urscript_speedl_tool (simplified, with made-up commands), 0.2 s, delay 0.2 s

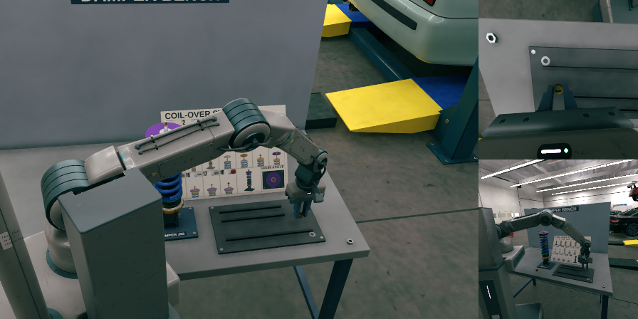R 255 993 1012, 0 100 0, -95 0 -32, 19. Base. Camera 1053, 4 62 79, 100 -6 0

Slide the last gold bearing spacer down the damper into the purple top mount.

speedl(in_tool([-0.050, 0.176, -0.142, -0.01, -0.02, 0.64]), a=5)
rq_move(226)
set_base([0.000, 0.000, 0.00])
